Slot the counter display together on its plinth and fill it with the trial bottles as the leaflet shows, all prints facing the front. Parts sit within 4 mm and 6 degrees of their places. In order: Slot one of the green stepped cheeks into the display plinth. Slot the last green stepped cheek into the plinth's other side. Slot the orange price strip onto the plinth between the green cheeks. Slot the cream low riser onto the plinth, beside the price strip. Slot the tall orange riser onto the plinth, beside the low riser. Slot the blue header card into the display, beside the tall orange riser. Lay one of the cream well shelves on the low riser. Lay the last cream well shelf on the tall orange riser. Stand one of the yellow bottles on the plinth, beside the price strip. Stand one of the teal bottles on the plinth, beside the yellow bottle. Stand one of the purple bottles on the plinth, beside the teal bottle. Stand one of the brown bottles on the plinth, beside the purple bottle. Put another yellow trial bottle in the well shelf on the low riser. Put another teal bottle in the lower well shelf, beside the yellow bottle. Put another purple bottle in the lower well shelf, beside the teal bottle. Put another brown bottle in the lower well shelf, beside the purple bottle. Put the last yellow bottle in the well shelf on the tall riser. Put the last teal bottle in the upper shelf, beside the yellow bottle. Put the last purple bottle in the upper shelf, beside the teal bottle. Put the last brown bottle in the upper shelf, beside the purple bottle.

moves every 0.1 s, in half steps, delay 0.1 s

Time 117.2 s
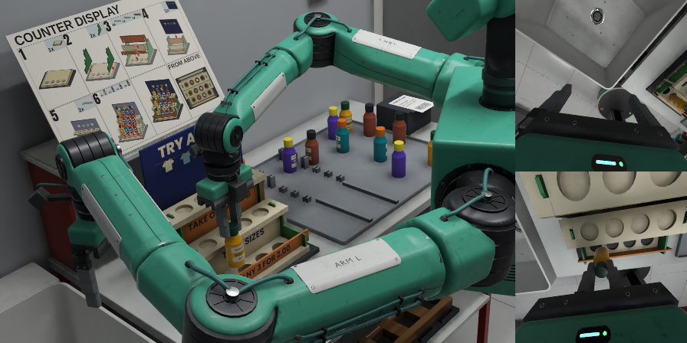C528 R465703568500600501567499574023e519630644 L425674494500600500531500595110e479640420

R493534499
R500518503
R501504501
hold
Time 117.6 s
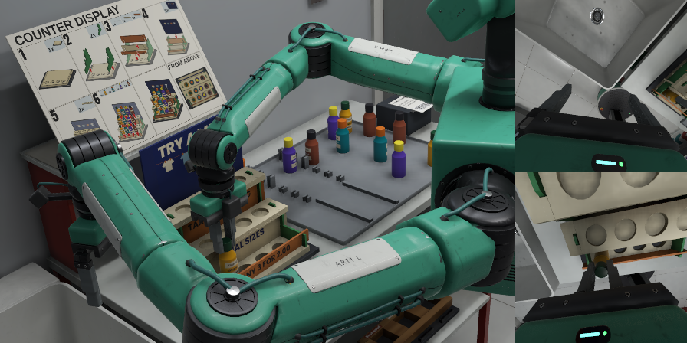C528 R463709567500600500569500572023e516635641 L426674494499600500531500595110e479640420

hold
hold
hold
R504498504
R504498507
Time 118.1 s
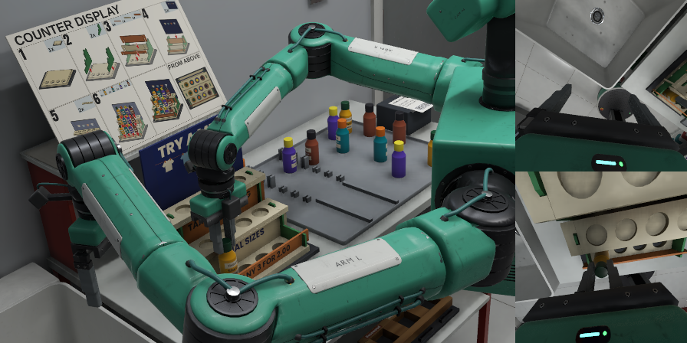C528 R463709567500600500569500572023e516635640 L425674494499600500531500595110e479640420

hold
hold
hold
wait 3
R500502503499500501500
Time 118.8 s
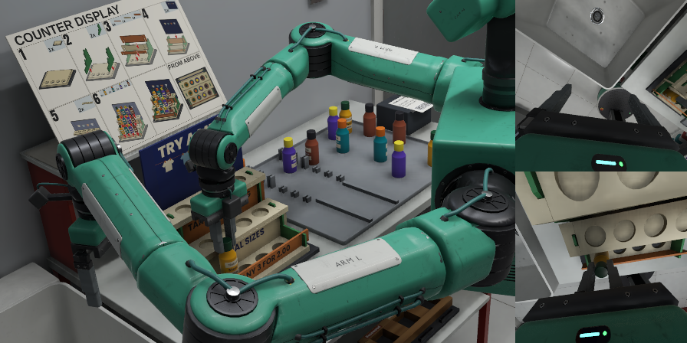C528 R463709567500600500569500572023e516635641 L425674494499600500531500595110e479640420

R497504503497500503500
R497508503
R500510503
R501514501
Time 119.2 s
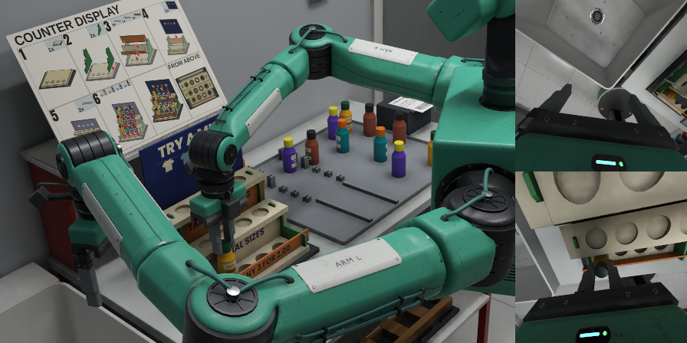C528 R462711568499600499569502572023e517636642 L425674494499600500531500595110e479640420

R503516500
R504514501
R504510501
hold
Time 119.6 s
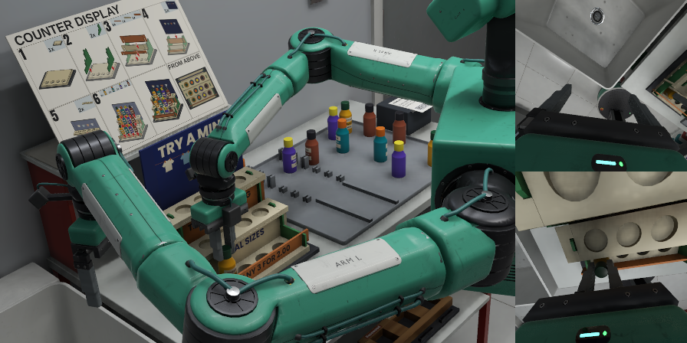C528 R462714568499600499569502572023e516638641 L425674494500600500531500595110e479640420

hold
hold
R501502501500500500511
hold
hold
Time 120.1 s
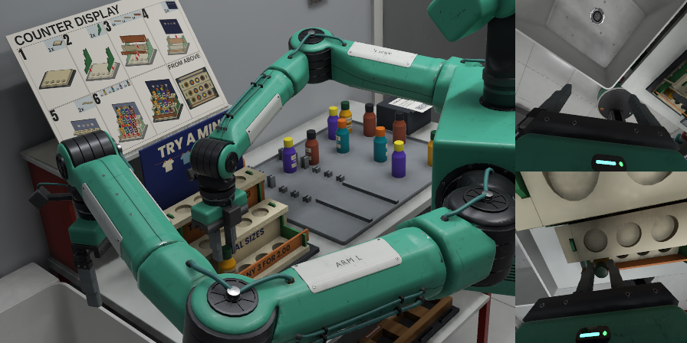C528 R462715568499600499569502572034e516639641 L425674494499600500531500595110e479641420

hold
hold
hold
R503480500
R504462504e504476501
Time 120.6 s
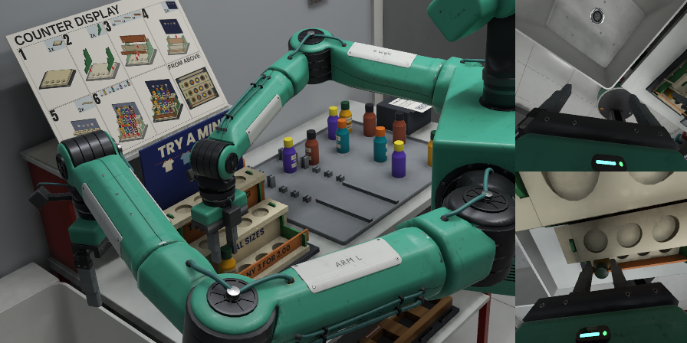C528 R462715568499600499569502572034e516639641 L425674494499600500531500595110e479640420

R513448515499496501500
R526444533499492501500
R545454563500486500500
R563466588501480499500
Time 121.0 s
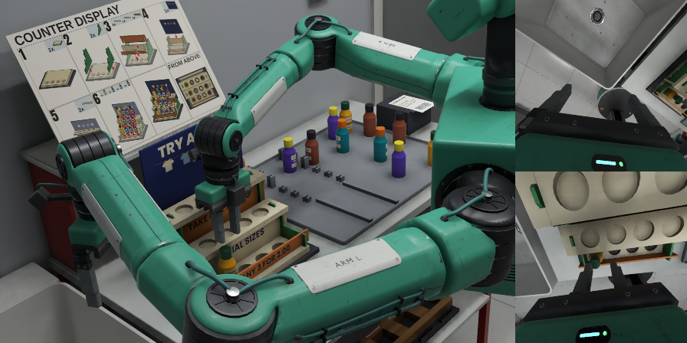C528 R466704573498600498566503575034e520633646 L425674494500600500531500595110e479640420

R573480600500478500500e576490586
R578488604500476500503e587496588
R579492605500476497500e593506585
R579494606501476499500e600506578
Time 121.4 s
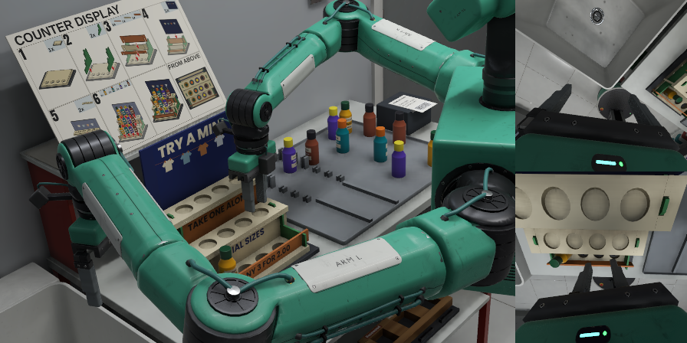C528 R481700594498600498552503585037e536630664 L426674494500600500531500595110e479641420

R579498606501476499500
R579500606501476499500
R579498608501476499500
R578498607501476499503e620520548
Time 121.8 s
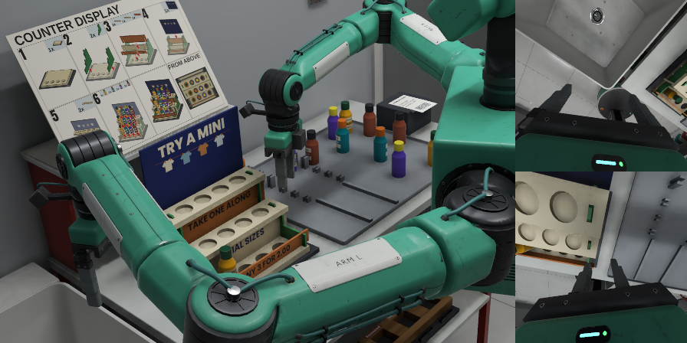C528 R498700617498600498536502593037e560633681 L426674494500600500531500595110e479641420

R578498607501476499500e624518538
R579498606501474499500e625526528
R579500606501474499500e628530519
R578500604501476499500
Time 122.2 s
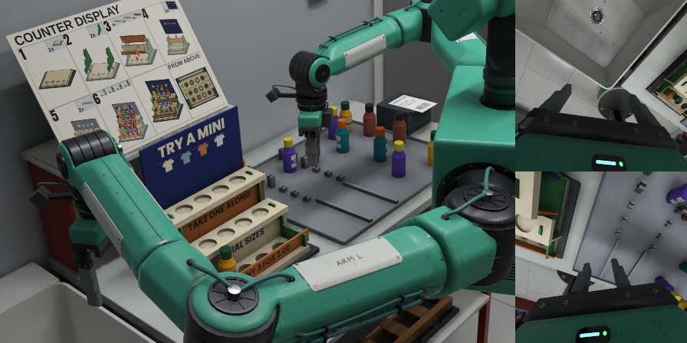C528 R515699639499600499517502598040e589638690 L426674494500600500531500595110e479640420

R579500606501476499500
R576500606503476500503
R578500607503476500500
R578500604503476497500
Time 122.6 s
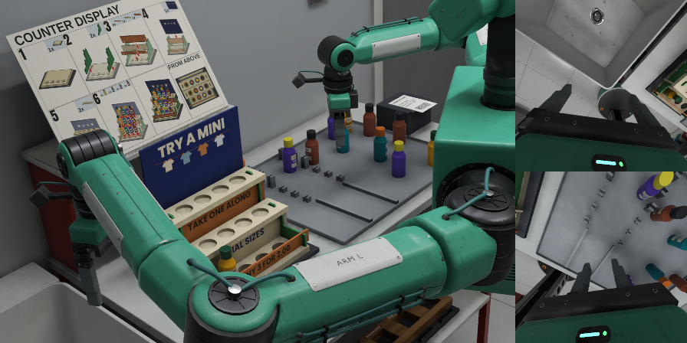C528 R531700662499600499499501600043e617646691 L426674494499600500531500595110e479641420

R576502606503476497500
R576504606501476499500
R576506603501476499500e571528471
R575510599503478500500e556528473
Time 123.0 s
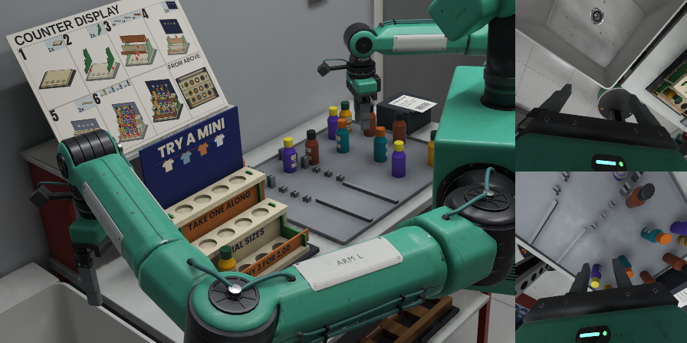C528 R548701685500600499481501598043e638653685 L426674494499600500531500595110e479641420

R557518579503482500500e542520479
R542526557501488499500
R522530529501494499500
R507530510
